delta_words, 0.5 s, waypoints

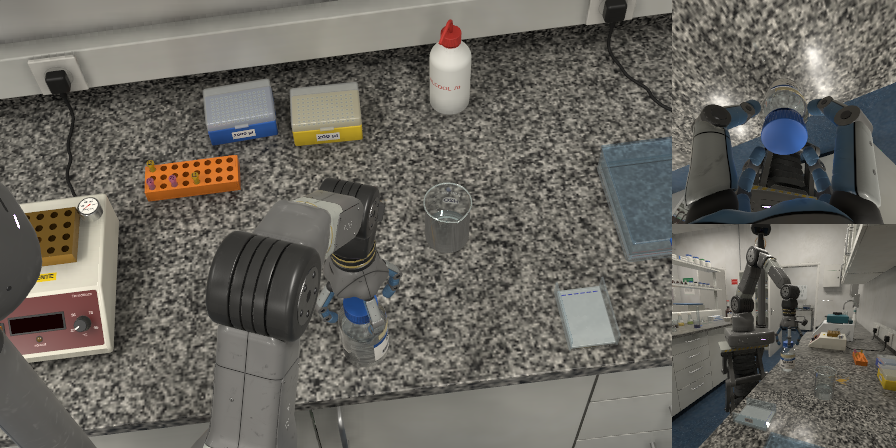R -63 1147 643, 0 100 -1, 42 -1 -91, 69, tips 0 -41 123, 41 0 123, 0 42 123, -41 0 123. Camera 1283, -7 83 56, 100 8 0

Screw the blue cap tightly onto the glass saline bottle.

R left 3 up 37 near 8 tipaway 5 tipright 2 open 1t500500500i501500500m500501500r499500500
